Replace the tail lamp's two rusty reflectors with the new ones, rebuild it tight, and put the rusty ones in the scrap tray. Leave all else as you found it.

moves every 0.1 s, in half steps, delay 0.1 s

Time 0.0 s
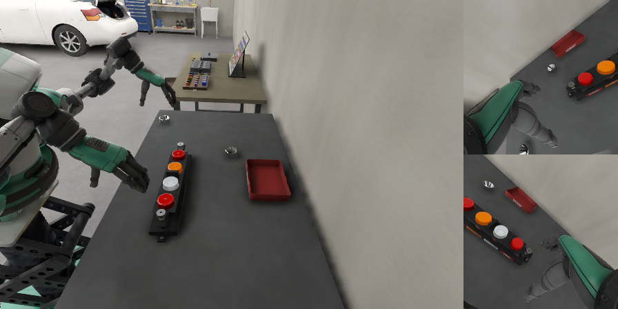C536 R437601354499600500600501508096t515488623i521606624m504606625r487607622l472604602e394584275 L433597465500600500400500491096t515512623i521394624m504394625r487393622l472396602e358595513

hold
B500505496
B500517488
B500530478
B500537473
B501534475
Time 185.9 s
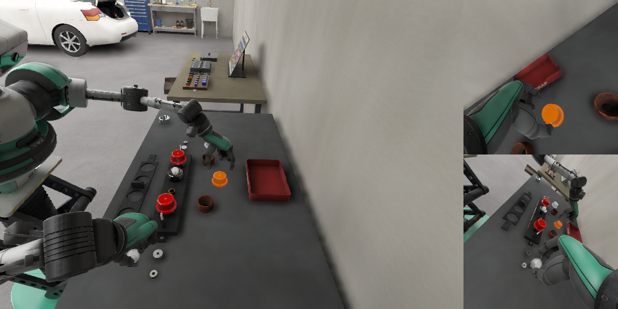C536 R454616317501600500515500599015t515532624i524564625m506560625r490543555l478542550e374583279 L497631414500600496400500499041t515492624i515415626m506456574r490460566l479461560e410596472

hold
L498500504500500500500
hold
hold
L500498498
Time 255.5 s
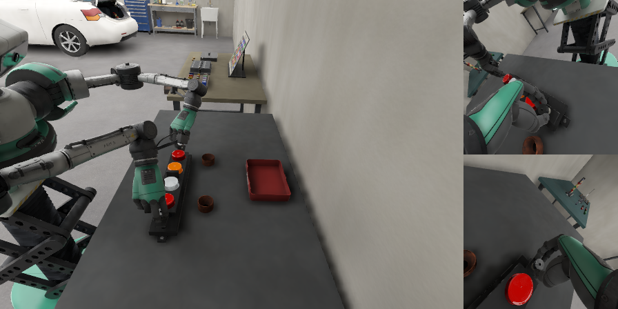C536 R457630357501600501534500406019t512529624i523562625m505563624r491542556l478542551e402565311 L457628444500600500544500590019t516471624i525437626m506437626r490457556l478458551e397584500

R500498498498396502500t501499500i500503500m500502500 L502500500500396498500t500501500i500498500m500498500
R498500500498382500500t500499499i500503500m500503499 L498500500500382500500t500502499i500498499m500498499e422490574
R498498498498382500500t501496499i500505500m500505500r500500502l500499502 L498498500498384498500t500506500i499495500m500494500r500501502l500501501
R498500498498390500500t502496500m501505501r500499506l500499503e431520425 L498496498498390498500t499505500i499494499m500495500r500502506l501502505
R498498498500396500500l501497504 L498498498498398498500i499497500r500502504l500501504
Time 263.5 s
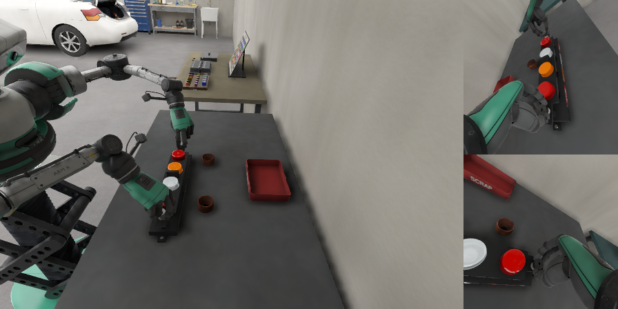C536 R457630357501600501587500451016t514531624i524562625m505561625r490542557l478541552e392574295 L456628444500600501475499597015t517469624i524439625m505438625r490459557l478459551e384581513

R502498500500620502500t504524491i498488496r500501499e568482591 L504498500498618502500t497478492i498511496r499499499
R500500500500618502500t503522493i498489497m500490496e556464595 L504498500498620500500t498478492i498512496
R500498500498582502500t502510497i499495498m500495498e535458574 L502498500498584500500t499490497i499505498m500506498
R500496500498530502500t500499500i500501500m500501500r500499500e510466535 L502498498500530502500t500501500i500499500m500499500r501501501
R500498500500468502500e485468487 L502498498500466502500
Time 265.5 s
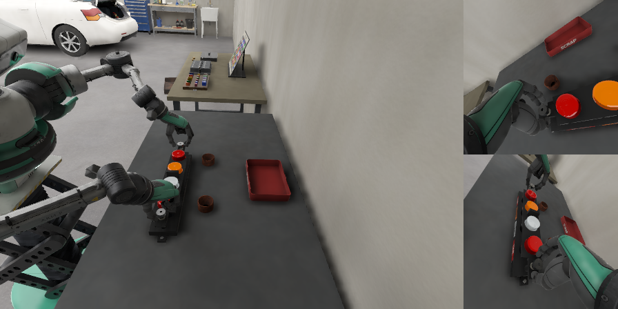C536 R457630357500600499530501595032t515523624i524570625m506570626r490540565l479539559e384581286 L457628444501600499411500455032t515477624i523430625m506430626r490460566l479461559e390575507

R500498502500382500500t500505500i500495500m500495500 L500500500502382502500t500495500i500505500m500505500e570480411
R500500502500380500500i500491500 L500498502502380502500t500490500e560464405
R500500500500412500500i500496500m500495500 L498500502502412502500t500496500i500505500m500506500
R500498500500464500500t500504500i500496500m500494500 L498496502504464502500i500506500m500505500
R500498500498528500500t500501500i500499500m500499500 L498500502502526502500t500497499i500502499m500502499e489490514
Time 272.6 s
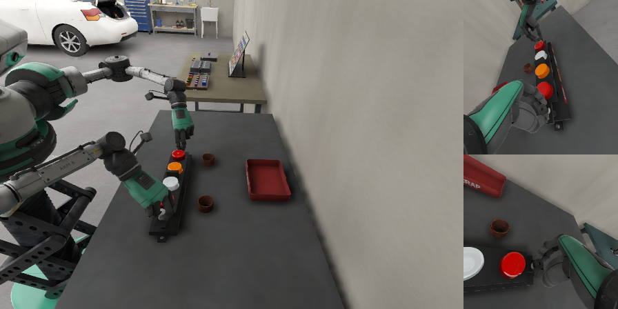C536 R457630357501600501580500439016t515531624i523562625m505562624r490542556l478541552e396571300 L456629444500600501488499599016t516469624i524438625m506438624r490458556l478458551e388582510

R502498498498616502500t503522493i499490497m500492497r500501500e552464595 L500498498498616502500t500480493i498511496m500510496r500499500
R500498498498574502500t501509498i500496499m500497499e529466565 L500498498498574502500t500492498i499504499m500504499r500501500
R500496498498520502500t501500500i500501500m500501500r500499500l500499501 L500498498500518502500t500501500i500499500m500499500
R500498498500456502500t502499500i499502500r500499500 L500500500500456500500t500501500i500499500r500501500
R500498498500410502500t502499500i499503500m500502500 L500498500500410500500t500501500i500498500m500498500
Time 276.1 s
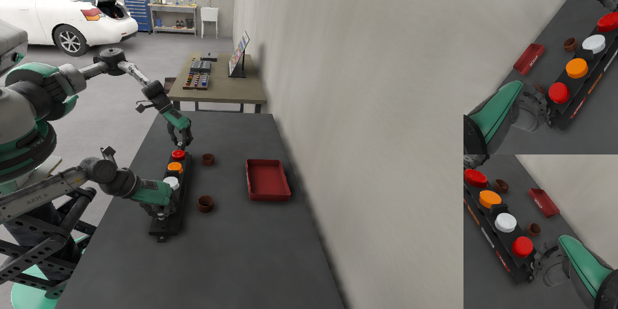C536 R457630357500600501596500527016t514531624i524562625m506562624r490540559l479540553e381576284 L456629444500600501414500551016t515469624i524439625m506438625r491460559l479461554e377575517

R502498500500596498500 L502500500498594502500
R502498500500600500500r500501498l500501499 L502500500498598502500
R502498500500606500500e569482569 L502500500498606500500r499499499l500499499
R502498500498614502500e572478583 L500500500500614500500
R502498500498618502500t507527489r499501499l500501499e570480593 L500500500500618500500
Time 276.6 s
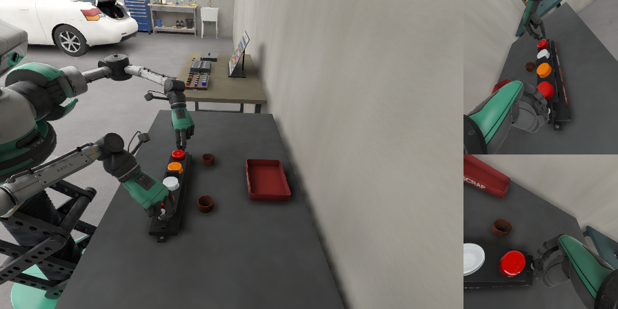C536 R457630357501600502583500444016t513531624i524562625m506562624r490542557l479541551e395572298 L456629444500600500483500599016t516469624i524439625m506438624r490459557l478459552e387580511

R502500500498620502500e558466597 L500500500500620500500m499511495r500498499l500499499
R502498498498592500500e537464576 L500498498500592500500
R502496498498548500500 L500498498500546500500
hold
L500498498502502500500
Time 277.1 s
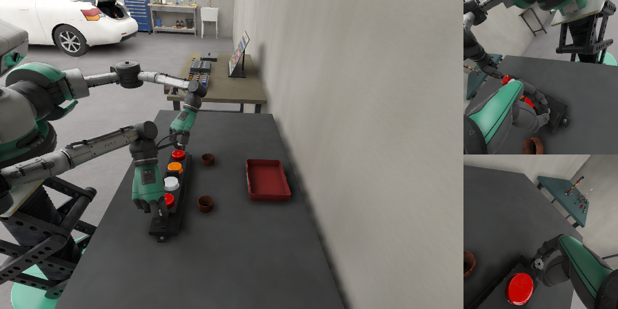C536 R457630357501600500525500403016t513531624i524561625m506562624r490542556l478542551e404567313 L456629444500600499552501585016t516469624i524439625m505438624r490457556l478458551e398582499

hold
hold
R500498498500494502500t506520494i498491497m500492497e496490498 L500498500500492500500t500483494i498510496m500507497
R502498498500480502500t502506498i499497499m500498499e490480492 L500498500500480500500t500495499i499503499m500502499
R502498498500444502500t500499500i500501500m500501500 L500500500500444500500t500501500i500499500m500499500
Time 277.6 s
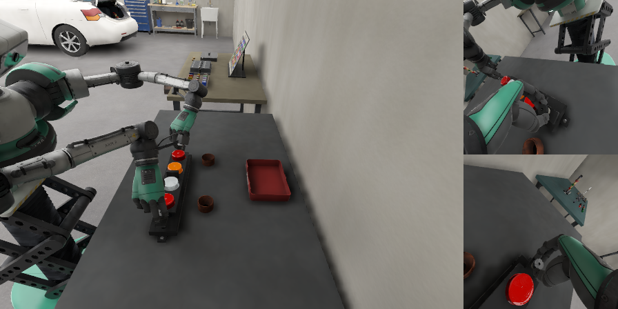C536 R457630357501600500528500404016t514531624i524562625m506562624r490542556l478542551e403565312 L456629444500600500550500587016t515469624i524439625m505438624r490457556l478458551e398582500

R502498498498406500500t499499500i500501500m500502500 L500500500500406498500t501501500m500499500
R500498498498384500500t500499500i500502500m500502500e442502417 L500500500500384498500t501501500i500498500m500498500
R498498498498382500500t500500499i500503500m500502500 L500498500500382500500t501502500i500498500m500498500
R498500498498388500500t500496499i500506500m500506500r500499502l500499501e432516421 L500498500498388500500t500506500i500493500m500494500r500501502l500501501
R498500498498394500500t501495499i500506500r500499504l500499503 L498498498498396498500t500505500i499493500r500502504l500502504
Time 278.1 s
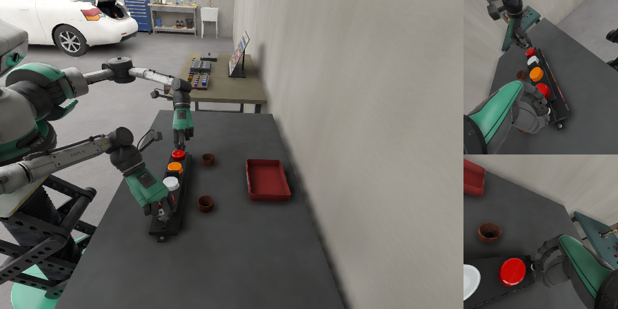C536 R457630357500600500590500456023t514527624i524565625m506565624r490542556l478542551e389566294 L457629444500600501468499595022t516472624i525435625m506435625r490457556l478458551e382580515

R498500498498398500500t501496500l501498506 L498500498500400498500t499503500i499496500r500503505l501503504
R498500498500402500500t501499501m500501501r500499506 L498500500500402500500m501499501r500501506l501501505e484478507
R500500498500404500500l500499502 L500498500500404500500
R502498498500406500500m500500501r500499505l500500502 L500498500500408500500r500500504l500500503e517496489
R502500498500410500500r500500502 L502500498500410500500l500501502
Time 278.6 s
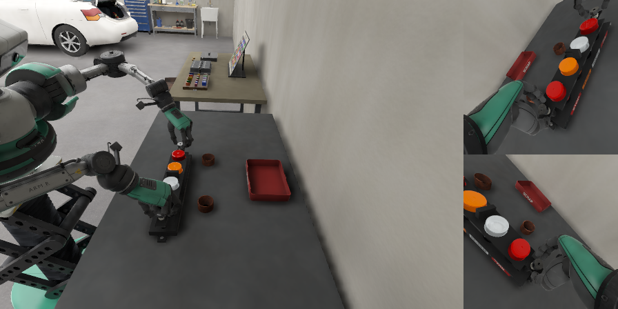C536 R457630357501600499592500540032t515523624i524570625m506570625r490540563l478539556e378572283 L456628444500600500408500538032t515477624i524430625m506430626r490459563l479460557e378576517

R502500500500410500500r500500502 L502502500500408500500r500500502l500500502
R502498500500408500500l500500502 L502498500502408500500
R500500500502408502500r500500501e535544518 L500500500502406500500r500500501e559480447
R500500500500400502500 L500500500502398500500l501500501e567476431
R500502500500388500500t500502500i500499500m500498500l501500501 L502500500502388502500t500498500i500502500m500502500e570474419
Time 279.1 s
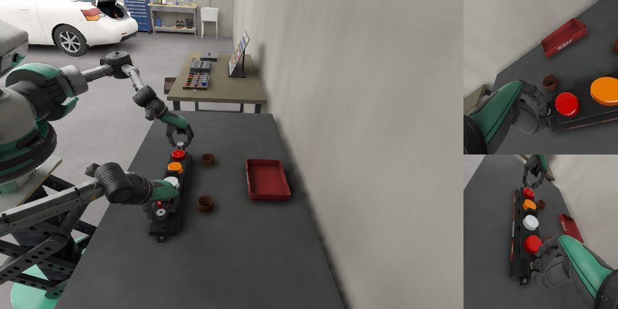C536 R457630357500600500536500593032t515523624i524570625m506570626r490540566l478539559e384580287 L457628444501600499408500461032t515477624i524430625m506430626r490460566l478461559e391573506

R502500500500380500500t500506500i500496500m500494500 L500502502502382502500t500495500i500505500m500506500
R500500502500382500500 L500500502502382502500t500495500i500505500e558476409
R500500502500422500500t500505500i500496500m500494500 L498500500502422502500t500495500i500506500m500506500e533464433
R498498500500476500500t500505500i500496500m500496500 L500496500502474502500t500496500i500505500m500504500
R498498498498540500500t500500499i500496501 L496496500502538502500t501492498i499504499m500504498r500500499l500500499e483478519
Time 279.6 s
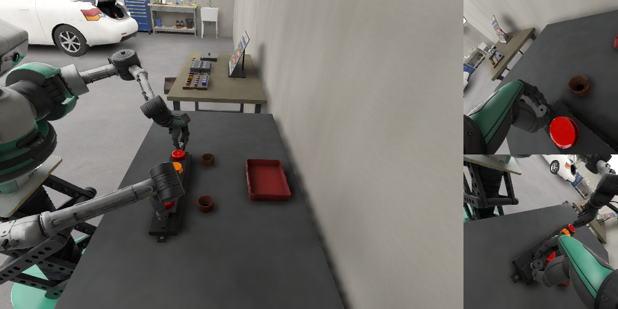C536 R458630357500600501454499589021t515529625i524566625m506563626r490540566l479539560e398582300 L457629444501600500467500405021t515472625i524436626m507436626r490460566l479461560e402567490

R498498500498588500500t500501499i500498500m500498499 L496500502500586502500t502483495i499506498m499508496r500500497l500500497
R498498500498614500500t502510497i499497499m500494497r500500499l500500499 L496498500500614500500t502479492i498508496m499510494
R498498498500620498500t503521494i498492497m499489495r500500497l500500497e425486434 L498498502500620500500t500480493i499509497r500500497l501500497
R498498500502614498500t504529489i498487495m499485493 L498498502500614500500t500478492i498511496m500511495r500500497l501499498
R498498500502604498500t504527490r500500497 L498496502498604500500t500476491i498512496m500512495l501499498
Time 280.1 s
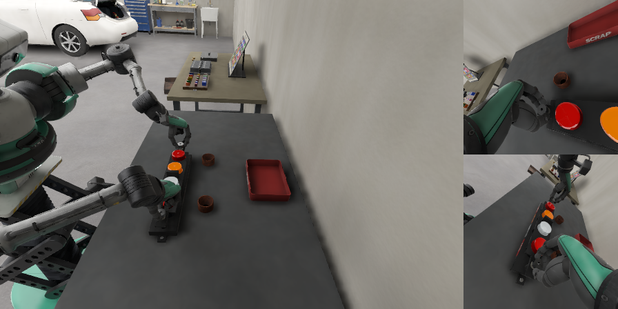C536 R457630357500600499531501595017t515531624i524564625m506562625r490540564l479539558e383580285 L457629444500600500410500457016t517469624i524438625m506438624r490460563l479461556e388568507

R500498502502598498500r500500497l501501498e465478478 L500498502498598500500r500500497l500500498
R500498502502596498500i497488496l501501498 L500498502498596500500t499477491l500500498
R500498502502596498500r500500497l501501498 L500498502498596500500r500500497l500500498
R500498502502596500500m500487494r500500497l500500498e517496513 L500498502498594500500
R502498502500594500500 L502498502498594500500r500499498l500499498
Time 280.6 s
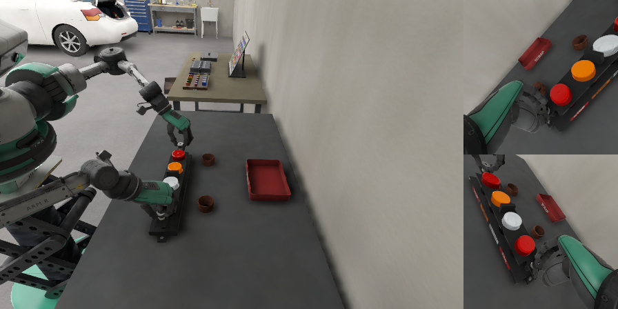C536 R457630357500600500592500539016t514531624i524563625m506561625r490540560l479540554e379577283 L456629444499600501408499539016t516469624i523438625m506437625r491460559l479460553e378574517

R502498502500594500500t504527489r500501497l500500498 L502498502498594500500
R502498502500596498500 L502498500498596500500e525536489
R502498502500600500500 L502498500498598500500i499512496r499499499l500499499
R502498500500608500500r500501499l500501499e571476573 L502498500498606500500
R504498500500614502500 L502498500498616502500
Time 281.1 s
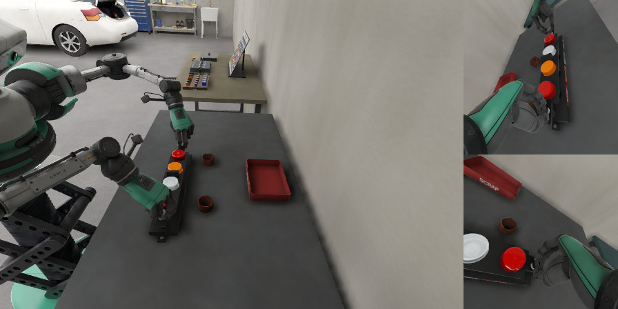C536 R457630357500600501591500458016t514531624i524563625m506561625r490541557l479540552e393575295 L456629444500600501467499594016t516469624i524438625m506437625r490459557l478459551e384581513

R502498500498620502500e568478593 L502498500498620502500t500477491i498511496r500498499
R502498500498618502500t504523492i498490497m500489496r500501499e556468595 L502498498498618502500t499480493i498510497m500511496r500499499
R502496500498578500500t502510498i499496499m500495499e531456570 L502498498498578502500t500491498i499504499m500505499
R502496500498524500500t501500500i500501500m500500499r500499500e507466528 L500498498500524502500t500501500i500499500m500499500r500501501
R502498498500462500500t501499500m500500499r500499501e483468483 L500498498502462500500t500501500
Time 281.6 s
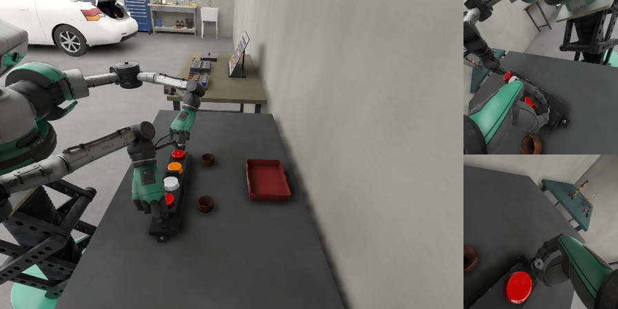C536 R457630357501600500529500404017t512530624i523562625m506562626r490542556l478541551e403567312 L457629444500600499549501587017t516470624i524438625m506437625r490457556l478458551e398582500

R500500498500414502500t502499500i500502500m500501499 L500498500502414500500t500501500i500498500m500498500
R500500500498388502500t501499500i500503500m500502500 L500498500500388500500t500501500i500498500m500498500
R498498500498382500500t500497499i500505500m500505500l500500501 L498498500498380498500t500504500i500496500m500495500l500500501
R498498498498386500500t501495499i500505500m500507500r500500503l500500503 L498498498498386498500t500505500i499495500m500495500r500501502l500501501e433482553
R498500498500392500500r500499503l500499503 L498498498498394498500r500501506l501502505
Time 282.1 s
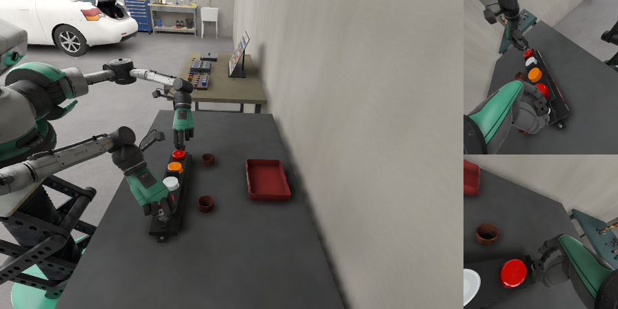C536 R457630357500600500588500453026t514526624i523567625m506566625r490541557l478541552e390567294 L457629444500600501472499596025t515473624i524433625m506433625r490458557l478458551e382581515

R498500498500398500500t501498500e439524439 L498498498498400500500l500501503
R500500498500402500500r500499505l501498504 L498498500498402500500l501501505
R498500500500404500500i500501500r500500505 L500498500500404500500r500500502l500501504
R498502500500404500500t500501500 L500502500500404500500r500500502e516504491
R502500498500406500500r500500502l500500502e487514487 L502500498500406500500r500500502
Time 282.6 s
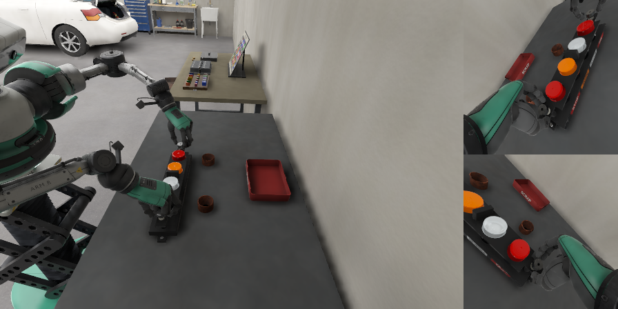C536 R457630357500600499593500537033t515523624i523570625m506570625r491540564l479539557e379573283 L456629444500600500409500541031t515476624i523430625m506430625r490459563l479461558e378576517

R504500498500408500500r500500502l500500502 L502500500502406500500r500500502l500500501
R504494500502408500500e520528509 L502494500502408500500
R498500500502408502500e533552516 L500500500502406500500
R498502498500400502500 L500502500502398500500r500500501
R500500500500388500500m500499500 L502502500502388502500i500501500m500502500e572484421
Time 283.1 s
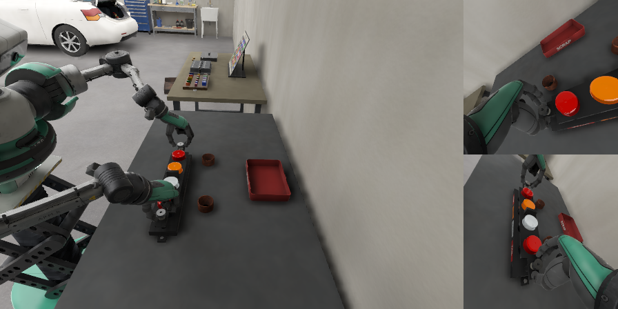C536 R457630357500600500538500593032t515523624i523570625m506570625r491540566l479539560e384581286 L457629444501600499407500462031t515476624i523430625m506430625r490459565l478461559e391574507

R502498502500382500500t500505500i500495500m500495500 L500500500502382502500t500494500i500504500m500505500e570482409
R500498502500382500500t500509500i500491500 L500498502502382502500t500491500m500505500e558462405
R500500502500418500500i500496500m500495500 L496500500502418502500t500496500i500504500m500505500e535460430
R500500500500468500500t500503500i500496500m500495500 L498496500502468502500t500502500i500505500m500505500e512468467
R498500500498500500500t500497500i500501500m500495500 L498498502502498502500m500504500
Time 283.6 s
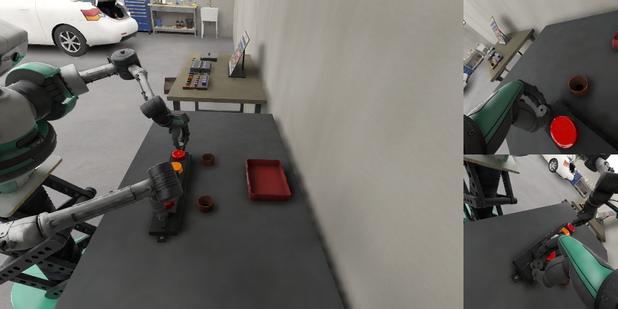C536 R457630357500600501455499589021t515529624i524565625m506565625r491540566l479539560e398583300 L457629444501600499467500406022t515472624i523434625m506435626r490460566l478461559e402567490

R498498500t500506498i500496499m500498499r500500499l500500499 Lt500498500i500500499m500501499
Rt502517495i499492498m500495497r500500497l500500497 Lt501489498i500502499m500504498r500500498l501500499
Rt502516496i499493498m500496497l501500497 Lt501485496i499504498m500505497r500500497l501499497
Rt501513496r500500497 Li499504499
Rt501515496i499492498m500494498r499500497l501501497 Lt501485496i499505499m500507497r500500497
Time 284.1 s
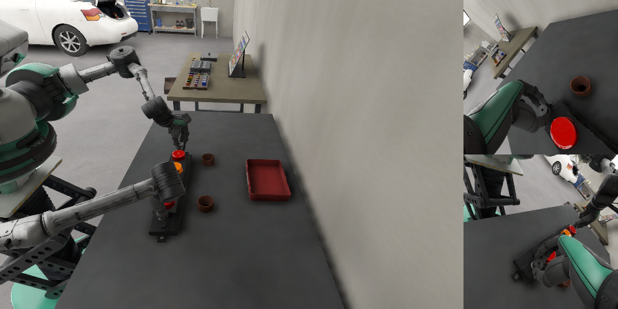C536 R457630357500600500457500590018t515531624i524563625m506563625r491540564l479539557e398583299 L457629444500600500466500406018t515471624i524437624m506438625r490459565l479461558e402567490

Rt501517495i499491497m500493497 Lt502483495i499507498m499509497r500500497l500500498
R498500502r500500497 Lt502480494i499508498m499510496l500500498
Rt502518494i498490497m499492497r500501497l500500498 Lt502478493i499509498m499510496r500500497l500500498
Rl500500498 Ll500499498
R498500502t502520493i498490497m500491497r500501497l500500498 Li499508497r500499497l500499498
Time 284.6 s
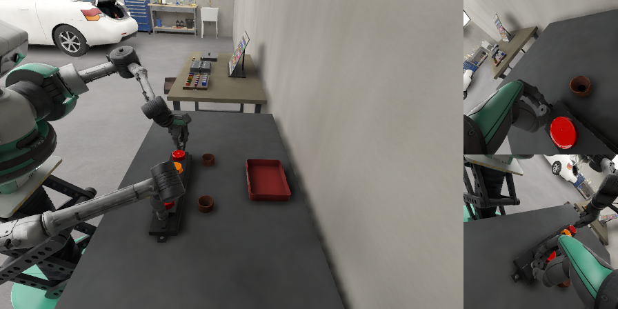C536 R457630357500600500457500590017t515531624i524563625m506563624r490541559l479540554e398583299 L457629444500600500466500406016t515470624i523438625m505439625r490460560l479460554e402567489

Rm500492497l500501498 Ll500499498
Rt503522492i498489496m500491496r500501498
Rt503524491i498488496m500490496 Lt502482494i499507498m500509496r500499498l500499498
R498500502500528500500t504527489i498486495m500489495r499501499l500501499 L500500502500530500500t502479493i499508498m500510496e487490517
R498500502500574500500r499501499 L500500502500574500500
R498500500500608500500t504527490 L498498502498608500500t503477492i498508497r499499499
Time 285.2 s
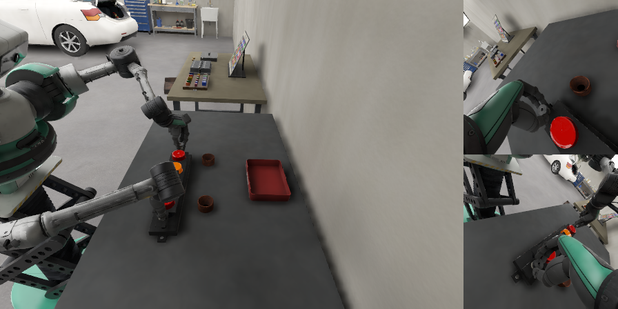C536 R457630357500600500468500595016t515531624i524562625m506562624r490542556l478542551e394582295 L457629444500600500454500411016t515470624i524439625m505439625r490458556l478458551e399565494

R498500502502618500500 L498500502498618500500t503475491i498510497m500511495
R500500502502614498500e456498462 L500500502500616500500t502474490i498511496m500512495e430514583
R500500502502606498500e446480461 L500500500500606500500
R500500500502600498500 L500500500498600500500t500475490
R500500500502596498500 L500500500498598500500
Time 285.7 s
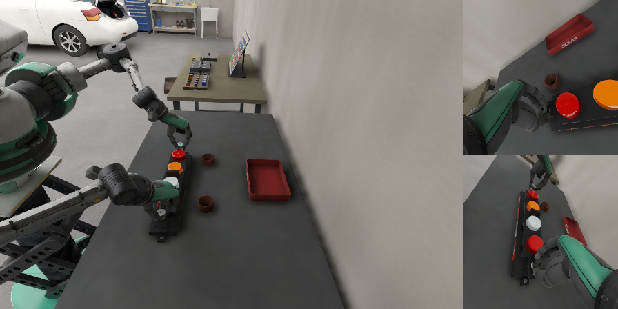C536 R457630357500600500560500580016t513531624i524562625m507563624r490543556l478542551e379579283 L456629444499600501401500487016t517469624i524438625m505439625r490457556l478458551e383569512

R500500502500596498500 L500500500498596500500
R502500500500596498500 L500500500498594500500e475514521
R502500500500596500500t507526490m499488495e531500519 L500500500498594500500
R502500500500588500500 L500498500498588498500
R502500500500558498500 L500498500498556498500
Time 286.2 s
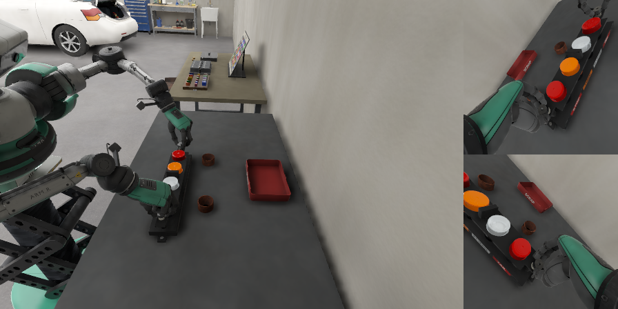C536 R457630357500600500599500511016t514531624i524562625m506563624r490543556l478542551e383578286 L456629444500600500423500564016t516469624i524438625m505439625r490457556l478458551e378574517

L500498500500524498500
Lt499475490i498512495m500512494
Lt498483494i498509497m500509496
Rt506520493i498490497m500493497r500501500 Li498508497m500508496
R502500500500520500500m500492497 L500500500500520502500
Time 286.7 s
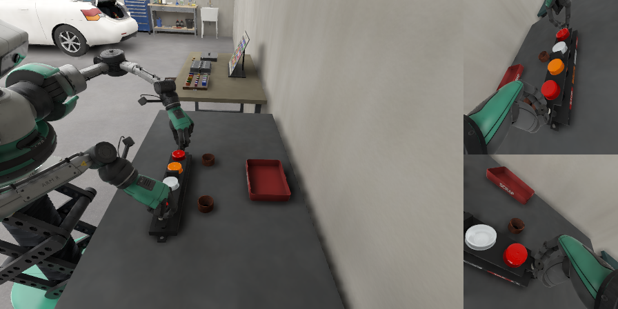C536 R457630357501600500600499494016t515531624i524562625m506562624r490543556l478542551e385578287 L456629444501600500436500576016t516469624i523438625m505439625r490457556l478458551e378575517

R500500500500556500500t506523491i498488496m500491496e537488532 L500500500500554502500e523526487
R502500500500586500500t504526490i497486495m499490496 L502500500500584500500e541540476
R502500502500604500500i497485495m499489496 L502500500500604500500
R502500500500616500500e570494581 L502500500500614500500t499480493i499510497m500510496
R502500500500620502500e566478593 L502500498500620500500t500478492i499511496m500512495
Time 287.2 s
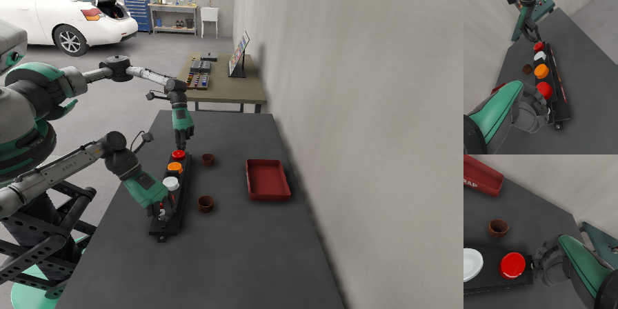C536 R457630357501600501578500438016t516531624i524562625m505562625r490543556l478542551e397576300 L456629444500600500491500600016t515469624i523437625m505438625r490457556l478458551e389582510

R500500500500614502500e550456590 L500498498500614500500t500475491i498513496m500513495
R500500500498574500500 L500498498500576502500m500512495
R500498498498532500500e511484527 Lt498475491
L498498500502506500500
Rt507525490i497488495m500490495
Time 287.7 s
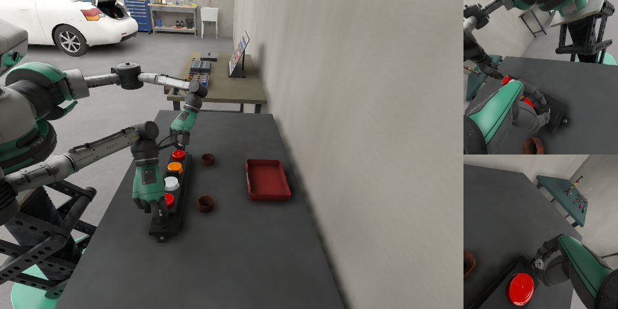C536 R457630357501600500525500403016t514531624i524561625m505562625r490543556l478542551e404570312 L457629444500600499552501585016t518469624i523437625m505440625r490457556l478458551e399583498

Rt507524491
R498500498500498500500t504513496i499494498m500495498 L498500500502496500500t497487496i499507498m501505498
R498500500500490500500t499500500i501500500m500500501e494490494 L498500500500490500500t500501500i500501500m500501500
R500500498500464500500t499499500i501501500m500501500e483472481 L500500500500466500500i500499500m500499500
R500500498500426500500t500499500i500502500m500502500 L500500500502428500500t500501500i500498500m500498500
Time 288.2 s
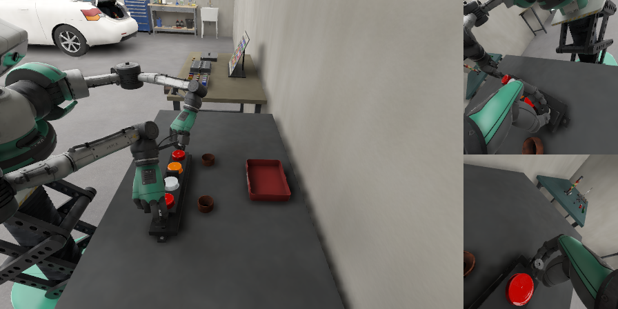C536 R457630357500600500530500405018t514529624i524563625m505563625r490543556l478542551e403567311 L457629444500600500548500588018t518471624i523437625m505439625r490457556l478458551e397583501

R498500500500398500500t500499500i500502500m500502500 L498500502502398500500t500501500i500497500e431492573
R498498500500386500500t500499499i500503500m500503500 L498498502500386498500t500502500i500497500m500498500
R498496498500388500500t500495499i500506500m500506500r500498503l500499503 L498498500498386498500t499505500i500495500m500493500r500500503l500502503
R498498498500392498500t501496500r500499503 L498498498498392498500t498504500i500496500m500492500r500501504l500501503
R500498500500396498500m501503500r500498507l501498506 L500498498500398498500m501495500r500502507l501502506e457474528
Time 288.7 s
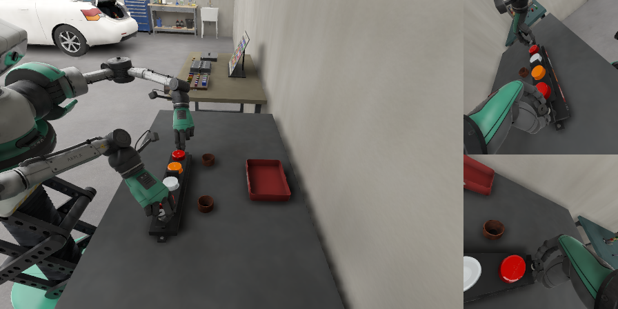C536 R457630357499600500593500462028t514525624i524568625m505568625r490542557l478541552e388569292 L456629444500600500462499592028t517475624i523432625m505433625r490458557l478459552e381580516

R500500500500400498500m501501500r500500504l501499503 L500498500500402498500i501499500l501500504
R500498500500402500500t501502500i500499500m501499500r500499507l501499506e452518460 L500498500498404500500r500500504l500500503
R500498500500404500500t500505500i500496500m500495500r500499504 L498500498498406500500r500500502l500500502e506492494
R502498500502406498500 L500498498500406500500r500500502
R502500500502422498500t500504500i500496500m500495500 L500500500502402500500
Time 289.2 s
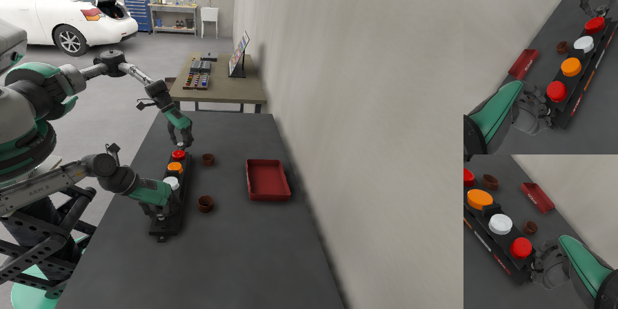C536 R457630357500600499589501546026t515526624i524567625m506567625r490540566l479539559e378574283 L456629444500600500406500533032t516476624i524430625m506430625r490459564l478460558e379576517

R502498498502462498500t500503500i500496500m500495500 L502498500502394500500t499500500r500500502l500500501
R500498500502510500500t500501500i500496500 L502500500502388500500t499496500i500504500m500504500l501501502
R500500500502554502500t500502500i499500500m500499500e498484500 L502500500502384500500t499495500i500505500m500505500
R500500500500580500500t501511497i499496499m500495498r500500498l500500498 L500498500502402500500t500495500i500505500m500505500
R500498500500590500500t503520493i498492497m499490495r500500497 L498498500502450500500t500496500i500505500m500505500
